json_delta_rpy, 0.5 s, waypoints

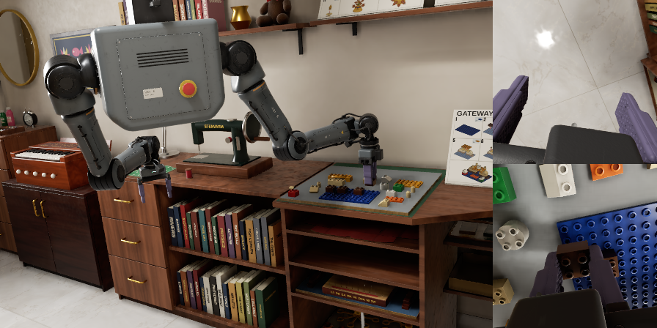R 85 -743 829, 0 0 -100, -57 82 0, 30. L 463 -11 809, 0 0 -100, 0 -100 0, 94. Base. Camera -1371 257 1367, 91 -33 -25, -36 -93 -9

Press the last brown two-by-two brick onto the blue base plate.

{"right": {"position": {"x": -31.4, "y": 16.4, "z": -17.9}, "rotation": {"roll": 0.0, "pitch": 0.0, "yaw": 1.2}, "grip": 0.01}, "left": {"position": {"x": 0.5, "y": -0.1, "z": 0.1}, "rotation": {"roll": 0.0, "pitch": -0.1, "yaw": 0.0}}, "base": {"forward": -0.1, "left": 0.1, "turn_left": 0.0}}
